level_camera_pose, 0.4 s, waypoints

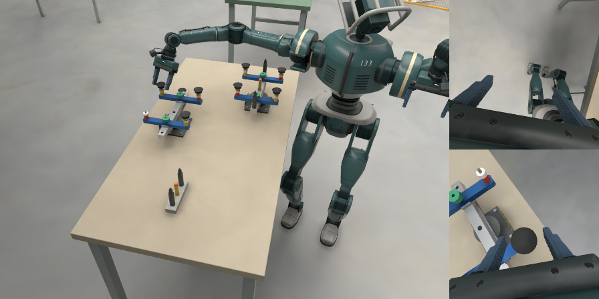R -289 910 1451, -29 87 -40, -81 -1 59, 68. L 678 721 1010, 0 100 0, -87 0 49, 110. Base. Camera 1065, 0 67 74, 100 -1 0
R428728613471587460419499559068 L669680503500600500413500549110 B500500500

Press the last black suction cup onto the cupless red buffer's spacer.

R428722613471587460419499559068
